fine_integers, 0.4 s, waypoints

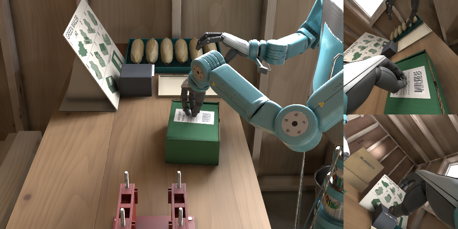R 446 -224 176, 84 -6 -53, 53 -5 85, 62, tips 15 8 124, 22 86 125, 5 86 125. L 496 -7 91, 1 -4 -100, -40 91 -4, 0, tips 17 -42 122, 21 -52 123, 4 -54 123. Base. Camera 565 1239 772, -1 -88 -48, -100 1 0
44581,-22446,17647,16679,15320,8528,6237,1479,830,12435,2160,8561,12548,454,8572,12489,49577,-681,9067,-6497,30711,-606,0,1737,-4165,12187,2112,-5176,12350,417,-5429,12318,0,0,0

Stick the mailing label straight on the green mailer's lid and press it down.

44728,-22454,17656,16688,15330,8521,6287,1494,855,12430,2155,8584,12548,458,8595,12492,50587,-515,8402,-6536,30685,-536,0,1600,-4118,12238,2076,-5261,12379,411,-5483,12359,3,2,0
